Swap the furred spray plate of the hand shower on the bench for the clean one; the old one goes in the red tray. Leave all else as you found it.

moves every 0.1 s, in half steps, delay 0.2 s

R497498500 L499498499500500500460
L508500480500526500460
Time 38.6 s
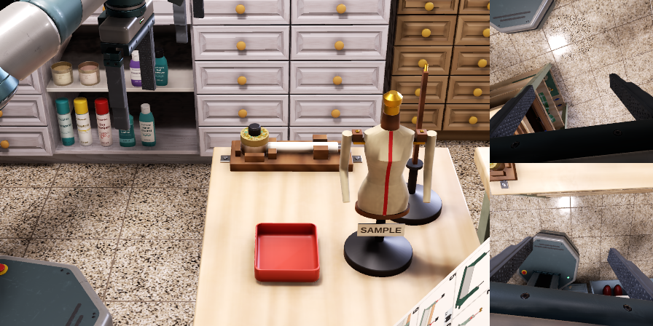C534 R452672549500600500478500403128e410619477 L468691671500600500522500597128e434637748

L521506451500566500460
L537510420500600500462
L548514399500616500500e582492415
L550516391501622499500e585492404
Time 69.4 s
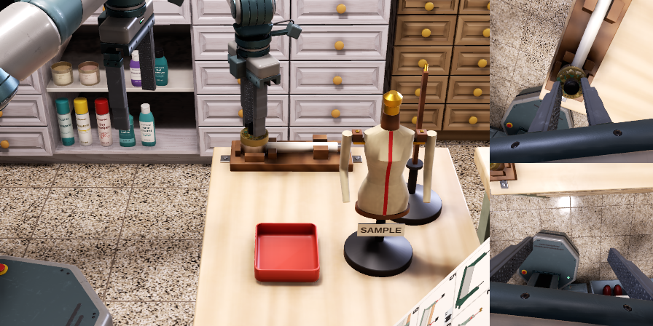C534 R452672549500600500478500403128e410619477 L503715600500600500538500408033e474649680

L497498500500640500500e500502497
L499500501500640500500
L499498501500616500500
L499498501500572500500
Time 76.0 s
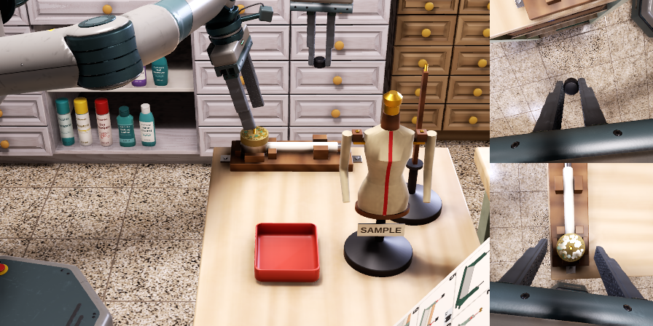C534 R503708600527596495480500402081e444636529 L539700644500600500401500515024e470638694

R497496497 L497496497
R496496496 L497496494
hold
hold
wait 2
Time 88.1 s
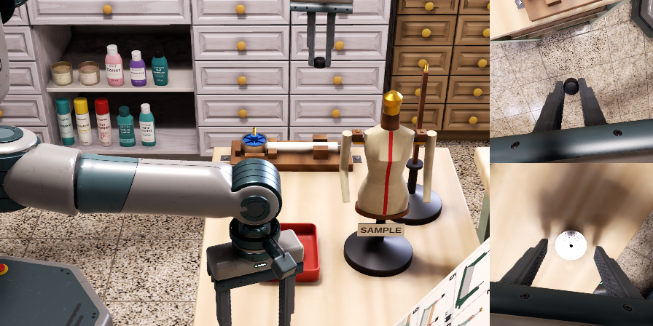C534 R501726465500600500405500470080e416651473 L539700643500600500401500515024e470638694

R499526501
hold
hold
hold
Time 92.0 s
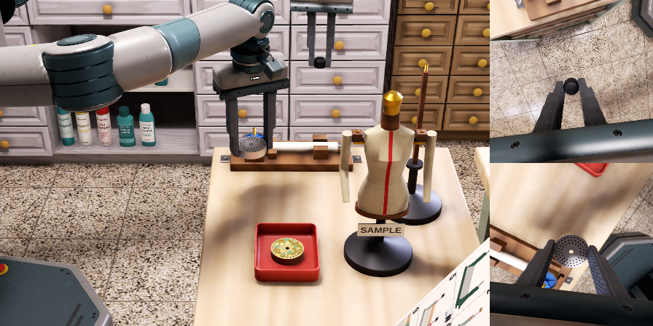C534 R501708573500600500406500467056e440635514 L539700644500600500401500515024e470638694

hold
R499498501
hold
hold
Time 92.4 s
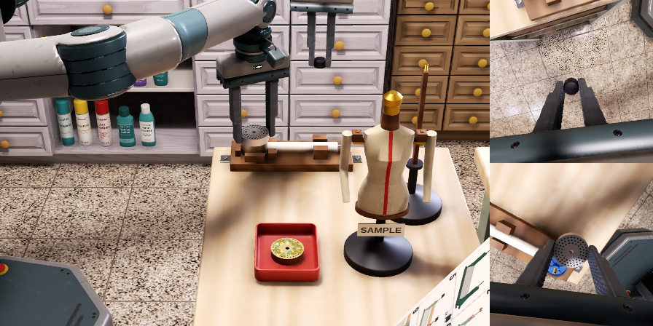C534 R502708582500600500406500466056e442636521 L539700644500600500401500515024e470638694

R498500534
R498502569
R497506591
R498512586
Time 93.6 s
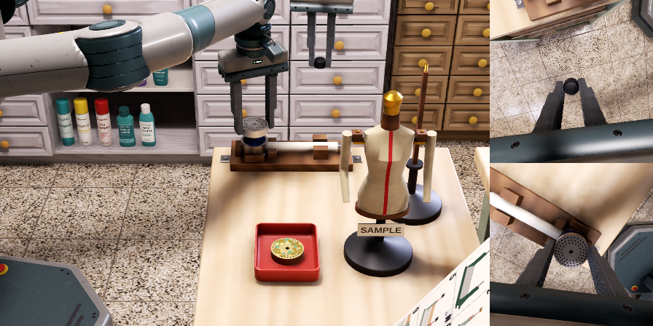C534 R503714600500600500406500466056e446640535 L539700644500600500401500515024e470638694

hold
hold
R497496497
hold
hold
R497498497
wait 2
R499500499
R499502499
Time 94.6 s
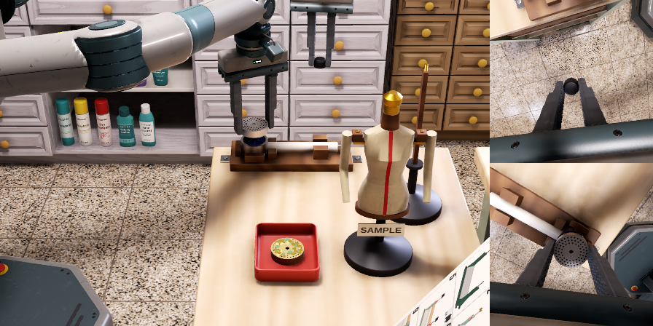C534 R503714599500600500406500466056e446640535 L539700644500600500401500515024e470638694

R497504500
R497506500
R497506500
R499508499
R499510499
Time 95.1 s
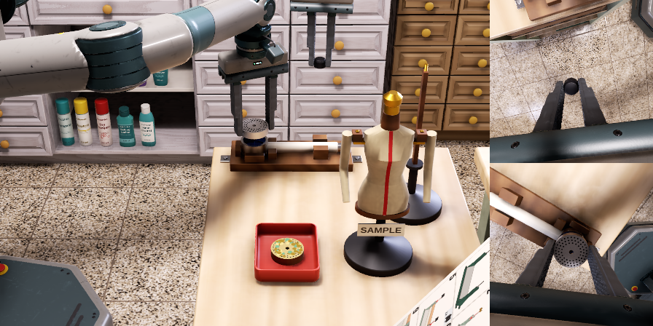C534 R503715599500600500406500466056e446641535 L539700644500600500401500515024e470638694

R497512497
R497512497
R497512497
R499512499
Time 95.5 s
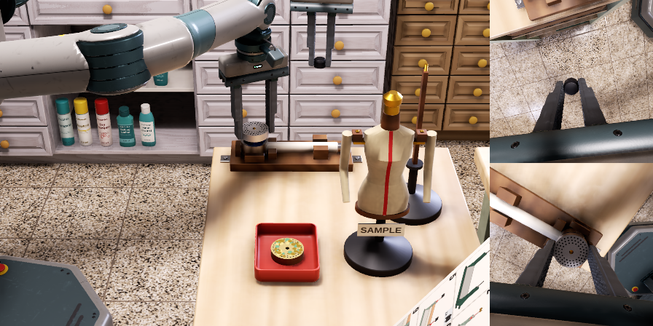C534 R503717600500600500406500466056e446642535 L539700644500600500401500515024e470638694

R499510499
hold
hold
hold
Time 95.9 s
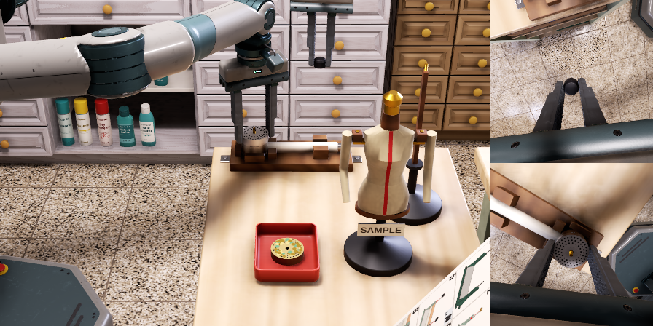C534 R503720599500600500406500466056e447643535 L539700644500600500401500515024e470638694

R496498499500500500514
hold
hold
R499498499
R499484499
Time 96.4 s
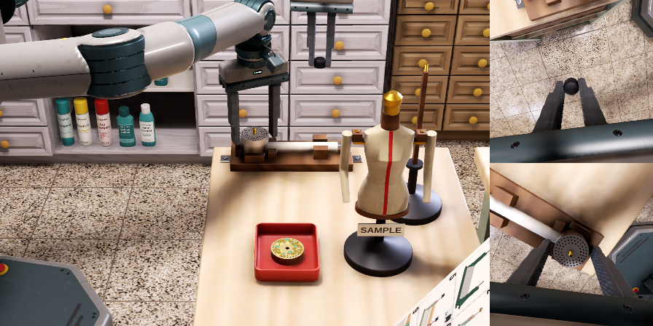C534 R503720599500600500406500466070e447643535 L539700644500600500401500515024e470638694

R499460499
R490434488e494460495 L484498485
R474418470 L463500460
R454422443 L443502432
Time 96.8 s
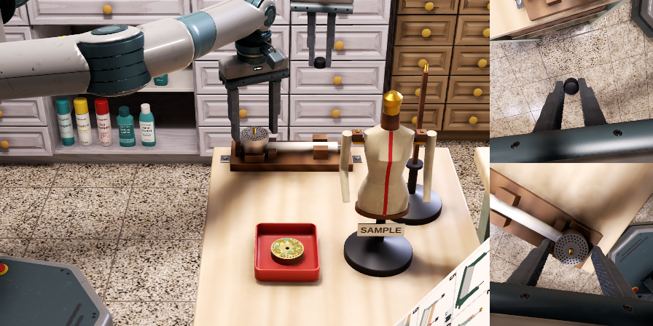C534 R503716599500600500406500466070e446642535 L539700644500600500401500515024e470638694

R437440418 L427502415e504496484
R425460402 L421504406e504494479
R419476394 L418504403
R415484392 L418506403
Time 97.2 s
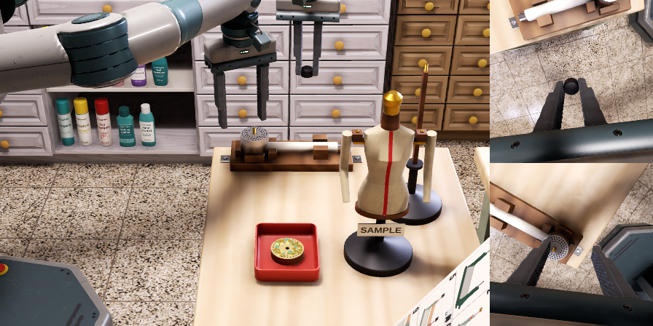C534 R495705590501600500406501466070e443633525 L530701633501600500401501515024e470638694

R415488392 L416506405
R415488392e439490387 L418506406
R416490391e433494390 L419510408
R419490394e429494397 L427516415
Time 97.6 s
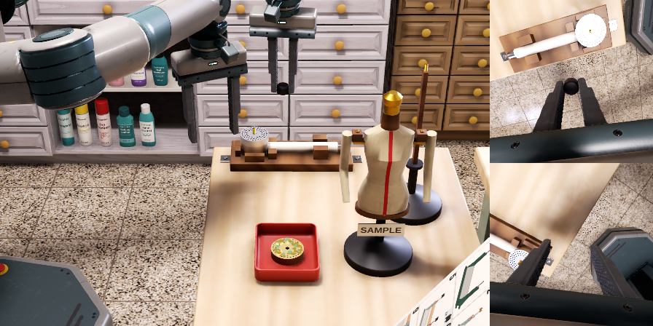C534 R482702571501600500406501466070e434629504 L516702616501600500401501515024e470636689

R422490399 L440526430
R437492421 L457532452
R460496455 L475538474
L488532489e504516490
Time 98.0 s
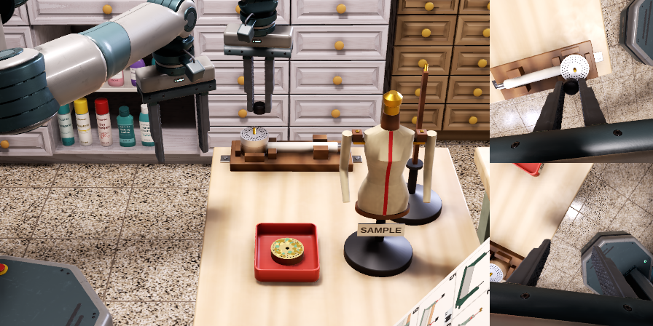C534 R468700553501600500406501466070e421628485 L505706602501600501401501515024e472637682

R496498499 L496520499e503508494
hold
L497500500
hold
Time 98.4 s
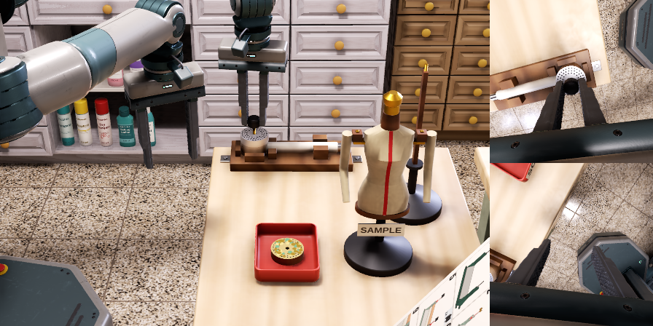C534 R465700550500600500406500466070e417628479 L503711600500600500401500515024e473639679

hold
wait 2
R499498501 L499498504
R500498503
hold
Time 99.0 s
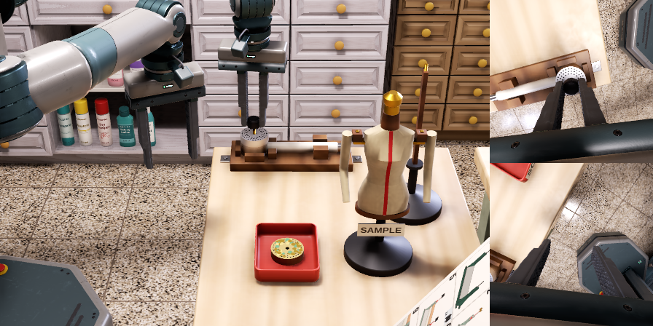C534 R465700549500600500406500466070e417628479 L503711600500600500401500515024e473639679

hold
L499498501
hold
hold
L500500500
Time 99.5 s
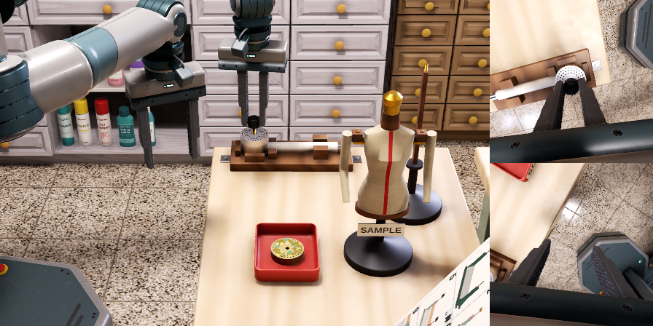C534 R465700550500600500406500466070e417628480 L503711600500600500401500515024e473639680

L500502500
L500504500
L499504499
L497506500
L497506500
L499508501
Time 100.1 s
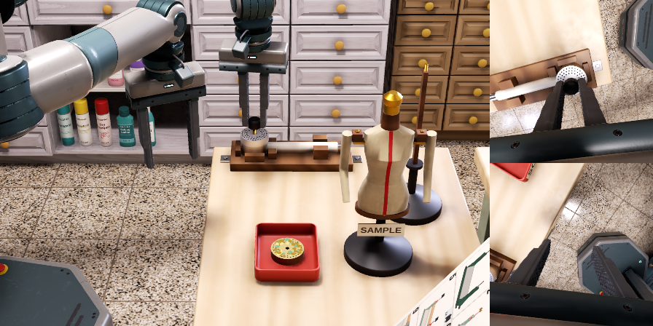C534 R465700550500600500406500466070e417628480 L503712600500600500401500515024e473639680

L499506501
L499506501
hold
hold
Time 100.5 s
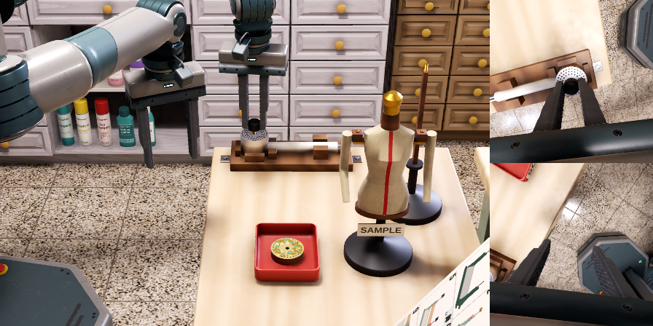C534 R465700550500600500406500466070e417628480 L503713600500600500401500515024e473640680

hold
L499500501
L499502501
L499506501
L499506501500508500500
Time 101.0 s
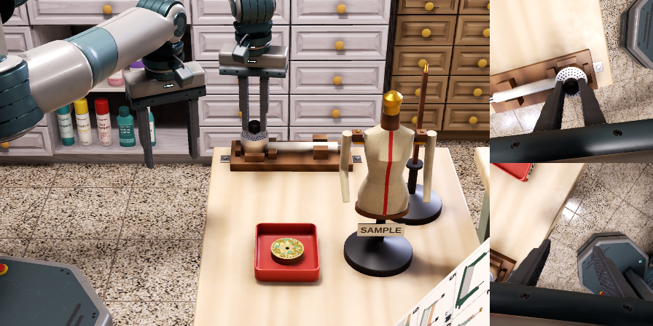C534 R465700550500600500406500466070e417628480 L503714600500600500401500515024e473641680

L499506501500546500500
L497502500500590500500
L497502500500622500500e501512499
L497502500500636500500
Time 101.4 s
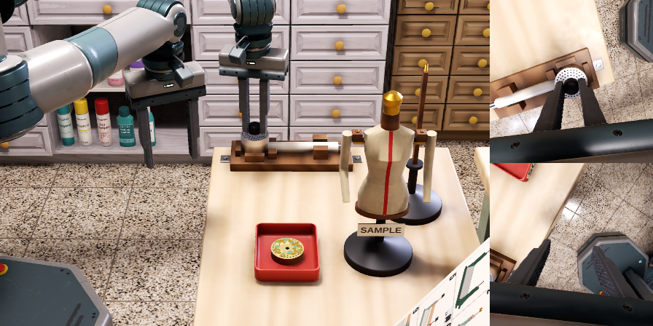C534 R465700550500600500406500466070e417628480 L503715600500600500404500529024e473641680

L497502500500640500500
L497502500501642501500
L497502500501642501500e501512496
L497502500501642501500
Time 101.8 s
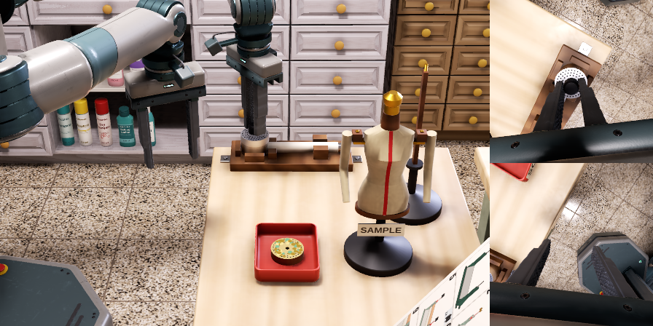C534 R465700550500600500406500466070e417628480 L503715600501600500453501588024e473643680

L497502500500640500500
L497502500500640500500
L497502500500640500500e503514494
L497502500501642499500
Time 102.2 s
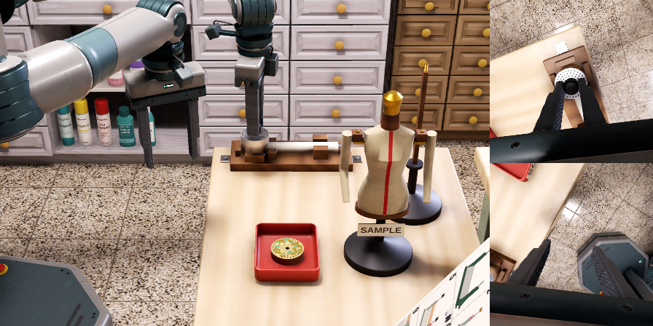C534 R465700550500600500406500466070e417628480 L503715600500600500534500594024e473645680

L497502500501642499500
L499502501500642500500e501510496
L499502501500642500500
L499502501500642500500
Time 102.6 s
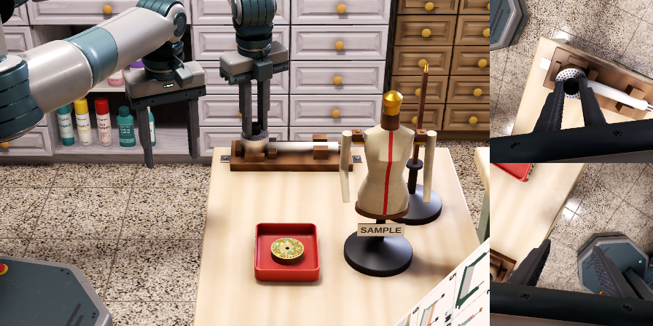C534 R465700550500600500406500466070e417628480 L503715600500600500592500538024e474647680

L499502501500642500500e501510496
L499502501499640499500
L499502501499640499500
L499502501499640499500e501512499
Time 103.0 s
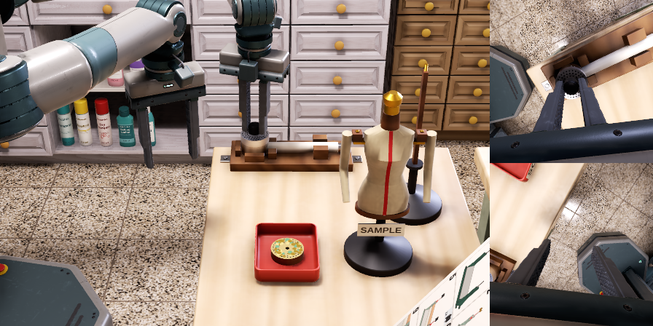C534 R465700550500600500406500466070e417628480 L503715600500600500590500457024e474648680

L499502501500642500500
L499502501500642500500
L499502501500642500500e500510500
L499502501497642500500
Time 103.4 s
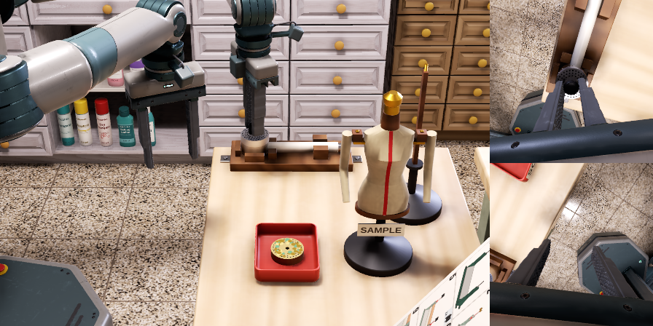C534 R465700550500600500406500466070e417628480 L503715600500600500529500404024e474649680

L499502501499640501500e500506500
L499502501500634500500
L497502500500594500500
L497502500499550501500
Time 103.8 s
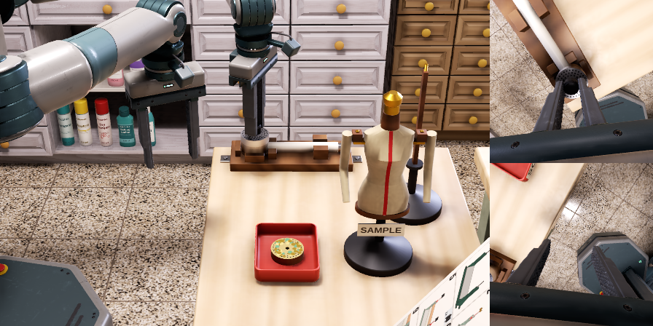C534 R465700550500600500406500466070e417628480 L503715600500600500449500414024e474651680

L497502500499518501500
hold
hold
hold
